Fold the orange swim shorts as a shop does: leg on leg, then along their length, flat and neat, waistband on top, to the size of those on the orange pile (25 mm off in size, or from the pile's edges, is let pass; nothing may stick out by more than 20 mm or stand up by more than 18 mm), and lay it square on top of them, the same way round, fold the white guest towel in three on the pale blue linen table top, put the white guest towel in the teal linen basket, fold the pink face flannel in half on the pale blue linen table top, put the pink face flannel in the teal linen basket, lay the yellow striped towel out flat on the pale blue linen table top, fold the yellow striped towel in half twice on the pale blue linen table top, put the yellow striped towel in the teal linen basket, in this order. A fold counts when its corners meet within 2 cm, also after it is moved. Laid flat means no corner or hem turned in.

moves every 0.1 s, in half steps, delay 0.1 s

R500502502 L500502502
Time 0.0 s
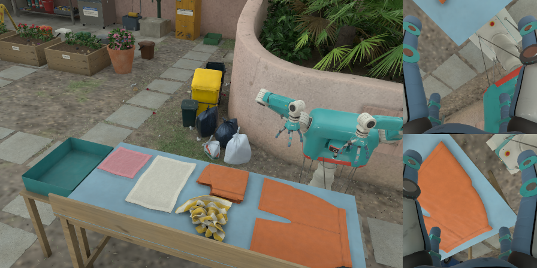C533 R645750631500600500597500478126t500427623i572500623m500572623r428500623e614715694 L725745589499600500403499523126t500573623i573500623m500427623r427500623e794706606

B500500502
B500500507
B500500516
B500500525
R502500502 L504500502 B500501532
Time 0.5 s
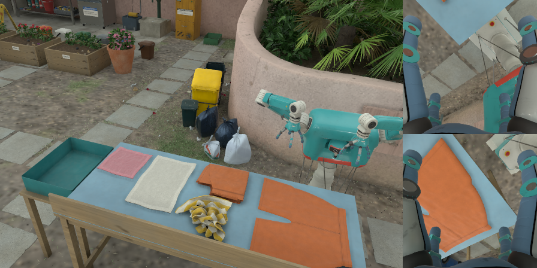C533 R647750628501600500598499480126t500427623i572500623m500572623r428500623e614716691 L727745589499600500402499520126t500573623i573500623m500427623r427500623e795706607

R502502500 B500502537
B500503543
B500504550
R502502500 B500506556
B500507561
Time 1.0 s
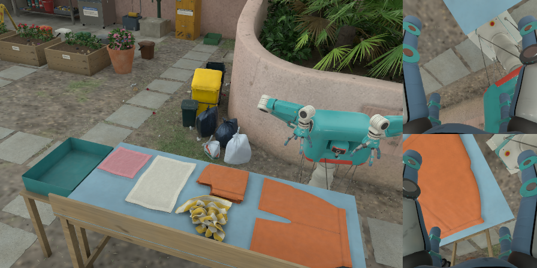C533 R656750613501600500600499496126t500427623i572500623m500572623r428500623e614715671 L742745587499600499400499504126t500573623i573500623m500427623r427500623e806706615

B500509566
R502500506 L504500508 B501511572
B501511578
L520486549 B498508588
R512480550494498500500 B494509612
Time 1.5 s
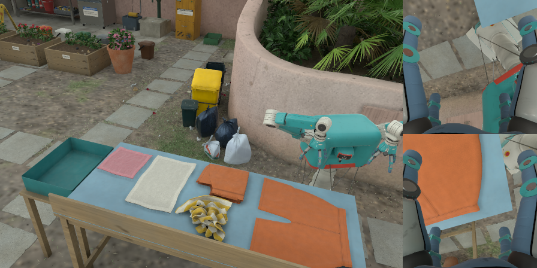C533 R671752591501600501599499514126t500427623i572500623m500572623r428500623e619716646 L761747580499600501401500486126t500573623i573500623m500427623r427500623e824703628

R514494514 L513504522 B491509634
L510520486504500498500 B487507645
B490505637
B502511632
B520520628
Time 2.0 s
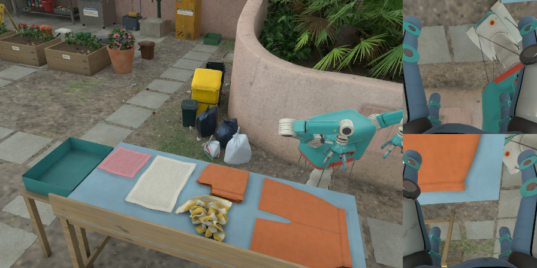C533 R698750581502600499589498545126t500427623i572500623m500572623r428500623e632716616 L786744600502600499410501455126t500573623i573500623m500427623r427500623e834703656

B506514598
L497524454 B502507569
R458500505 B501510565
B500515569
L537498539494500504500 B498519566
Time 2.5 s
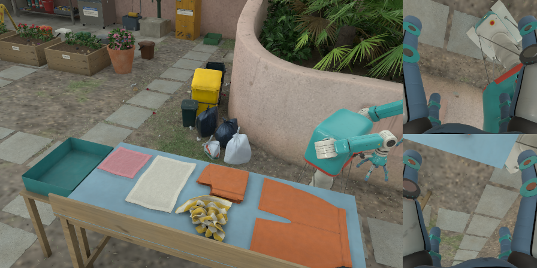C533 R744750565502600501569498573126t500427623i572500623m500572623r428500623e673715574 L819744613502600500431501427126t500573623i573500623m500427623r427500623e845703684

R508512486 B500521566
L488502492 B506524558
R524496507500500502500 B503529529
R524504497 B499529526
L494502492 B498530533
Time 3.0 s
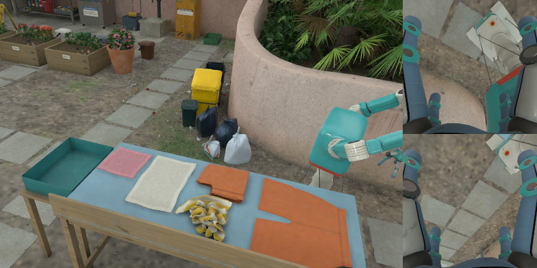C533 R774750567500600500551500586126t500427623i572500623m500572623r428500623e705712557 L838746630500600499449499414126t500573623i573500623m500427623r427500623e845705704

B497532527
B496533520
L500502504 B496534520
B496534517
B493535505
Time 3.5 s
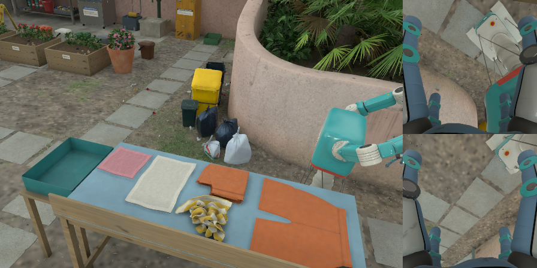C533 R784750567501600501543499590126t500427623i572500623m500572623r428500623e718712552 L842745635501600499457500410126t500573623i573500623m500427623r427500623e843705710

R500500504 B483536500
B470534513
B457531524
B447530524
B440529524
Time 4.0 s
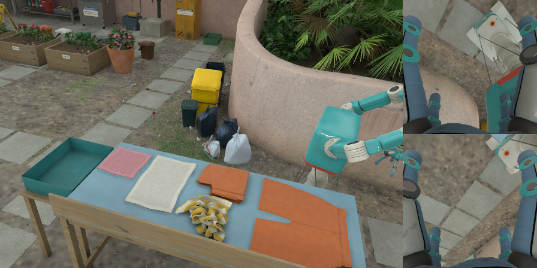C533 R768750572500600501547499588126t500427623i572500623m500572623r428500623e705712558 L829745638500600499453499412126t500573623i573500623m500427623r427500623e835705713

B435528524
B434527525
R500500504 B437526525
B443525525
B451524525
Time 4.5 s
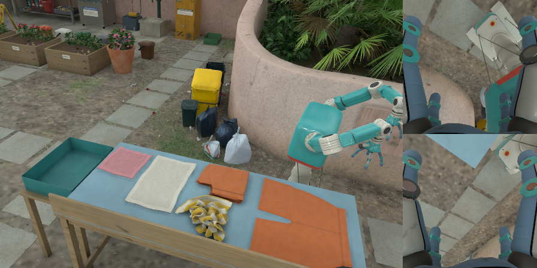C533 R740750587501600501547499588126t500427623i572500623m500572623r428500623e676713573 L801745652501600499453500412126t500573623i573500623m500427623r427500623e808705727

B464524525
B478524525
B489524523
B494524517
B496525498
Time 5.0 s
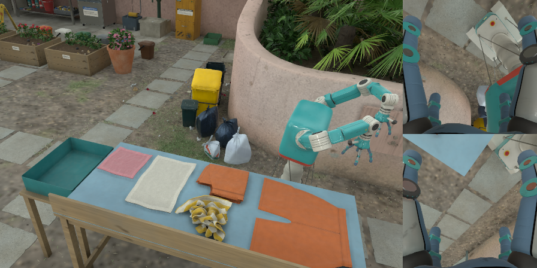C533 R733750593501600501544499590126t500427623i572500623m500572623r428500623e667712579 L792745660501600499456500410126t500573623i573500623m500427623r427500623e795705736

R504502498 L504506500 B496525484
R496500500 B497525471
B496524464
B497524451
R490500506 L490502506 B496523443
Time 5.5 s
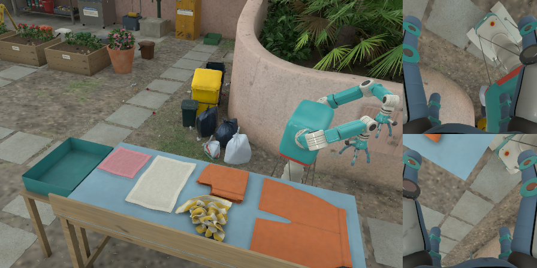C533 R727750591500600501551500586126t500427623i572500623m500572623r428500623e661713581 L791746653500600499449499414126t500573623i573500623m500427623r427500623e795705732

B495519447
B496516451
B497517435
R488494514 B498518416
R484496512500502498500 L480496513500502498500 B501520399
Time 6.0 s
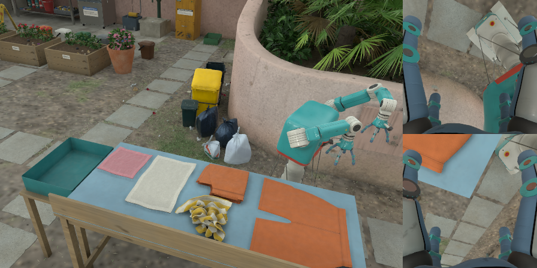C533 R705750590500600500564500577126t500427623i572500623m500572623r428500623e635715591 L778746642500600499436499423126t500573623i573500623m500427623r427500623e796703720

R496502502 B503522382
B503524377
B499524384
B498523389
R501492524 B503524383
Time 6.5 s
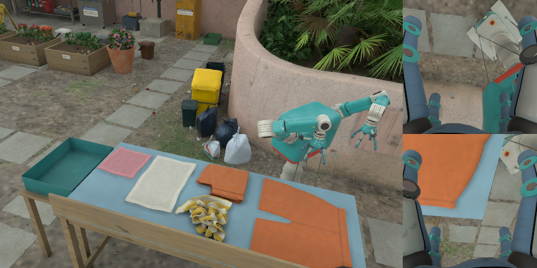C533 R667751593501600501583499556126t500427623i572500623m500572623r428500623e601717613 L751746623501600500417501444126t500573623i573500623m500427623r427500623e790703692

B506526371
L498512486 B506528370
B500528385
L500500512 B496525410
R513484538 B500524414
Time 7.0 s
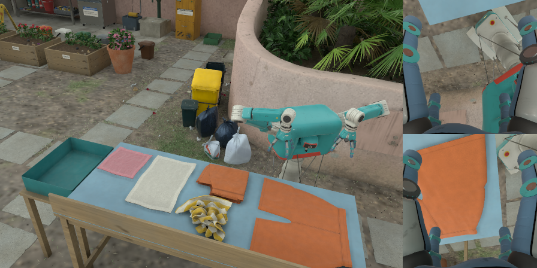C533 R626752610501600502598498522126t500427623i572500623m500572623r428500623e572717654 L715747608501600501403501478126t500573623i573500623m500427623r427500623e776703662

L503496518498500502500 B503520415
R478524451 B502517427
R488528438 B502521439
L522502485 B503525445
B503522446
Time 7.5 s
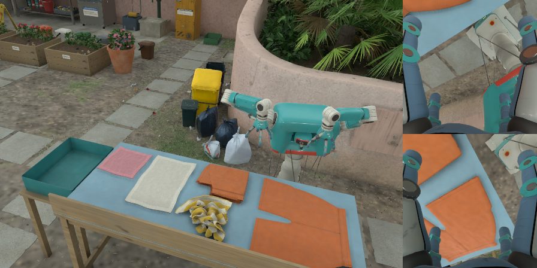C533 R601751637501600502600499492126t500427623i572500623m500572623r428500623e560716694 L686747608500600502400500508126t500573623i573500623m500427623r427500623e753706640

R493498528 B502519451
B503517455
B504518458
B504519457
B504518463
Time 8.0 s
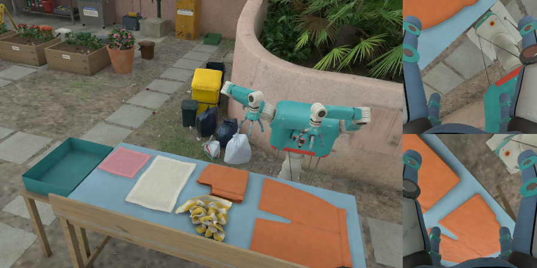C533 R591750658501600501597500475126t500427623i572500623m500572623r428500623e560716720 L669746614499600501403499525126t500573623i573500623m500427623r427500623e740706632

B503516475
B503515476
R500502498 B502515484
hold
R502500504
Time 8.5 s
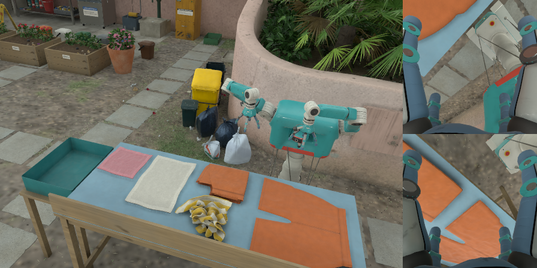C533 R587750666501600500595499468126t500427623i572500623m500572623r428500623e562716732 L662746617500600500405500532126t500573623i573500623m500427623r427500623e733706628

hold
hold
hold
hold
B500500500
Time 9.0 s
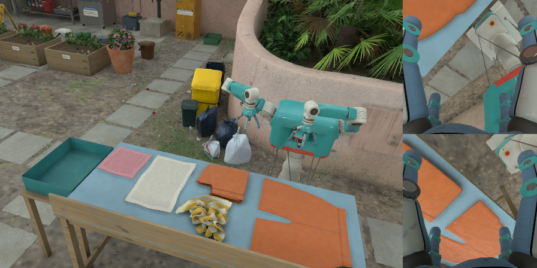C533 R587750666501600500595499468126t500427623i572500623m500572623r428500623e562716732 L662745618499600500405499532126t500573623i573500623m500427623r427500623e733706628

Li504500498r495500498
Li512500494r488500494
Li515500492r485500492
Li513500492r483500489
Li511500492r487500490
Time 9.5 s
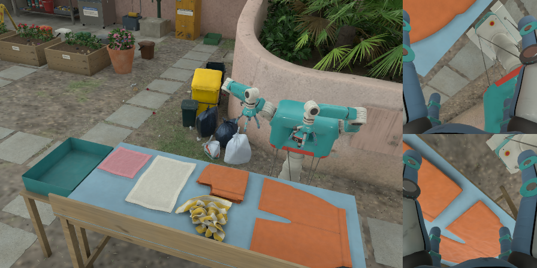C533 R587750666501600500595499468126t500427623i572500623m500572623r428500623e562716732 L662745618499600500405499532126t500573623i585500617m500427623r415500617e733706628

Li510500492r493500494
Li507500495r496500496
Li504500497
hold
Ri505500498r495500498
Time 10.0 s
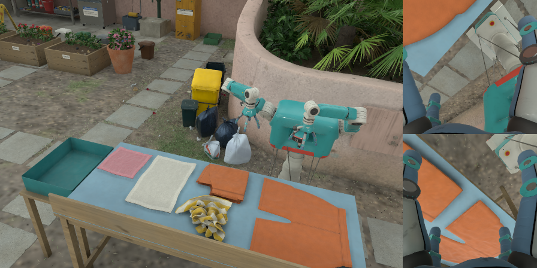C533 R587750666501600500595499468126t500427623i572500623m500572623r428500623e562716732 L662745618499600500405499532126t500573623i596500609m500427623r404500609e733706628

Ri512500494r488500494
Ri517500491r483500491
Rr488500493
Ri511500492r489500492
Ri507500494r492500494
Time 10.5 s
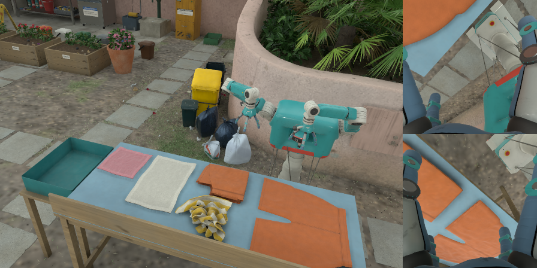C533 R587750666501600500595499468126t500427623i589500615m500572623r412500615e562716732 L662745618499600500405499532126t500573623i596500609m500427623r404500608e733706628

Ri506500495r493500494
hold
R502502500t500505500m500495500 L502502500t500495500m500505500
R506502496500504500500t500512500m500488500 L508502494500496500500t500488500m500512500
R510502490500508500500t500512500m500489500 L514504486500492500500t500488500m500512500
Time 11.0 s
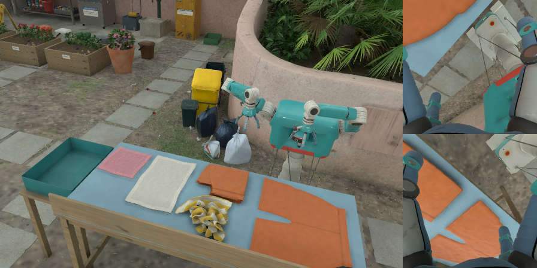C533 R587750666501600500595499468125t500431623i596500609m500569624r404500609e562715732 L662745617499600500405499532125t500569623i596500609m500431624r404500608e733706628

R511502484500512500500t500510499m500490499 L517504479500488500500t500490500m500511500
R513504482500514500500t500507500m500490500 L519506475500486500500t500493500m500511500
R515506480500516500500t500505500m500489500 L523508473500482500500t500495500m500511500
R519506475500518500500t500505500m500488500 L529508469500480500500t500496500m500511500
R521508471500520500500t500506500m500489500 L533512463500478500500t500494500m500511500
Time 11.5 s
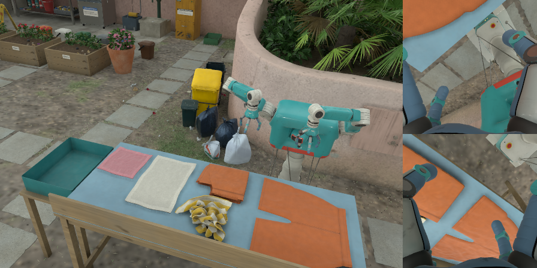C533 R591751661501600500590499456093t500445623i596500609m500551623r404500608e564712727 L668747611499600500402499519092t500555624i596500609m500449624r404500608e737706625

R523512467500522500500t500507500m500488500 L533516459500476500500t500493500m500511500
R523514467500524500500t500508500m500488500 L533518459500474500500t500492500m500512500
R525516469500526500500t500508500m500490500 L535518459498474500500t500492500m500507500
R525518469498526500500t500507500m500495500 L535520461498474500500t500492500m500505500
R523520469498524500500t500511500m500497500e521480471 L535522461500474500500t500490500m500504500
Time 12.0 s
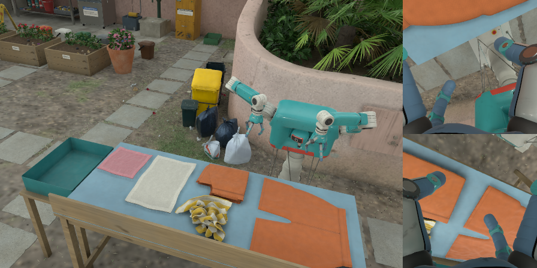C533 R597754652501600500578500437066t500456623i596500609m500535623r404500608e568707719 L677751599499600500400499496067t500544624i596500609m500463624r404500608e744708622

R521522469500524500500t500504499m500493498r501500501 L535524461500474500500t500497499m500506498
R523522469500526500500t500511497i498500502m500481494r504500503 L533526463500474500500t500489497i498500502m500518494r501500502
R521526471500526500500t500502500i500500499m500498500r500500501 L533528463500472500500t500497499i499500500m500504499r500500501
R521528473500524500500t500510499i499500501m500492498r502500502 L533530463500472500500t500489498i498500501m500511497r502500502
R521528473500524500500t500499501i502500498m500510502r498500498 L533532465500474500500t500500502i501500499m500491503r500500499e520504495
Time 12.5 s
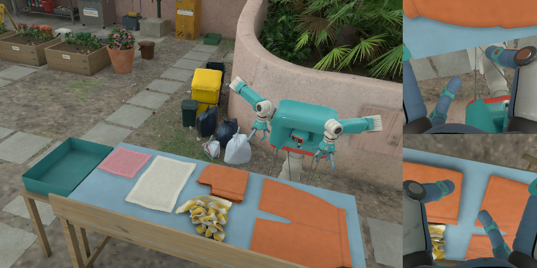C533 R603760643500600500561500420044t500467622i595500610m500525621r406500610e573704710 L686758588499600500405499470044t500533622i594500610m500475621r404500608e751711618

R521528473498524500500m500508502 L533532467500474500500t500502501e518504495
R519530473498524500500 L531530467498474500500t500504501r498500498
R519532473500526500500 L531534467498474498500r498500498
R521534473500526500500 L531536467500474500500r498500498
R521534475500524500500 L531536469500474500500
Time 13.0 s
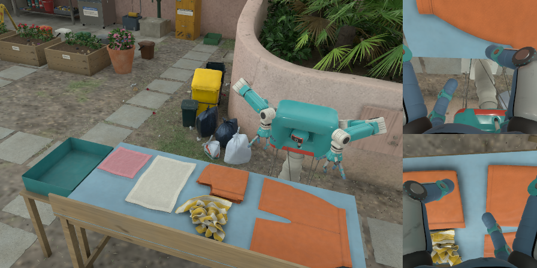C533 R608768635500600500540500408052t500467623i595500610m500532623r404500608e577703701 L695766579500600500415500448052t500533623i595500610m500467623r407500612e757714616

R519534477500524500500e523494469 L531536471500474500500i502500498r498500498
R517536477500524500500 L531538471500474500500r496500496
R519536477500524500500 L529540471500474500500
R517538477500526500500e511512468 L529540471500472500500
R517536477498526500500e505518468 L529538473500472500500
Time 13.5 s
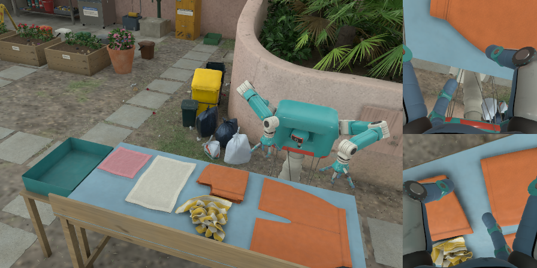C533 R614777628500600500518500402053t500467623i595500610m500533623r404500608e583703691 L703777570500600500430500428053t500533623i594500610m500467623r408500612e761719613

R517536479498524500500 L529538475498474500500
R517538479500524500500 L529540475498476500500
R517540479500524500500 L529542475500476500500
R517542479500520500500 L527546475500478500500
R515548482500518500500 L525548477500480500500
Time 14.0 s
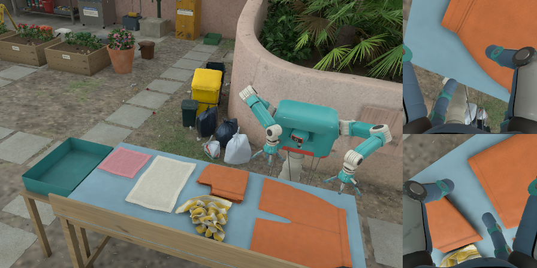C533 R618787622500600500495500400053t500467623i595500610m500533623r404500608e587707682 L711788563500600500449500414053t500533623i594500610m500467623r408500612e764723611

R515552484500518500500 L525552479500482500500
R513554484500518500500e521514469 L525554481500484500500
R512552486498516500500 L523552483500486500500
R512550488498514500500 L520548485498486500500
R510544492500512500500 L516542488498488500500
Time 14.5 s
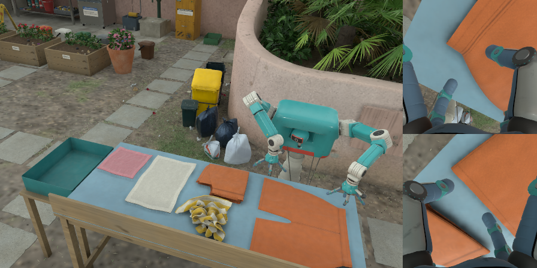C533 R622801617500600500479500402053t500467623i595500610m500533623r404500608e592712673 L718801558500600500464500407053t500533623i594500610m500467623r408500612e766730608

R508538492500510500500 L514536492500490500500
R506530494500508500500 L510530494500492500500
R506524498500506500500 L508522496500494500500
R504512500 L504512498
hold
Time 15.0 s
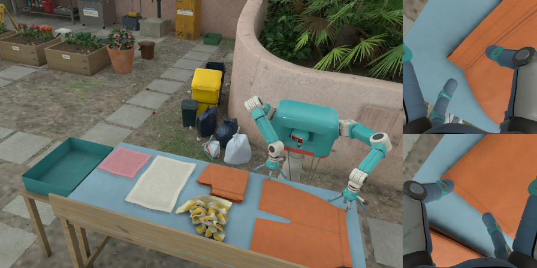C533 R623809615500600500471500404053t500467623i595500610m500533623r404500608e594716667 L720809555500600500471500404053t500533623i594500610m500467623r408500612e767735607

R500502502
hold
hold
hold
hold
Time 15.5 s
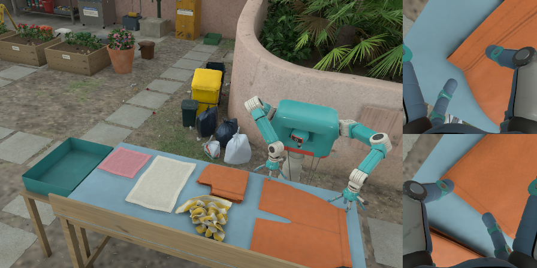C533 R623809615500600500471500404053t500467623i595500610m500533623r404500608e594717667 L720809555500600500471500404053t500533623i594500610m500467623r408500612e767735606

L502500504
hold
hold
hold
R498508502 L498510502
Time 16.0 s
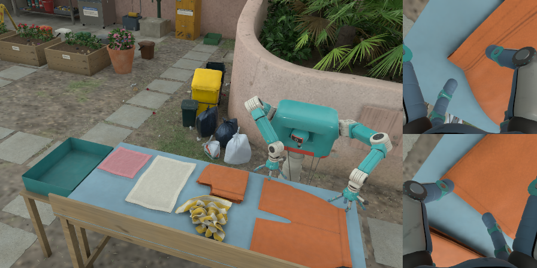C533 R623809615500600500471500404053t500467623i595500610m500533623r404500608e594717667 L721809555500600500471500404053t500533623i594500610m500467623r408500612e767735607

R498516502 L498518502
R496524502 L496524502
R494528502 L496526504
R494528502 L496526504
R494526502 L498526504
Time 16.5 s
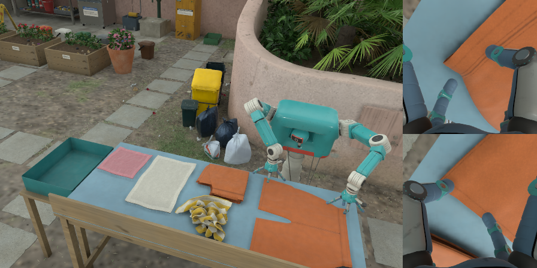C533 R622815615500600500471500404053t500467623i595500610m500533623r404500608e594719666 L720814556500600500471500404053t500533623i594500610m500467623r408500612e766737606

R498524500 L498524502
R500522500 L498522502
R500518502 L500518502
R500516502 L502518502
R500516502 L500516502
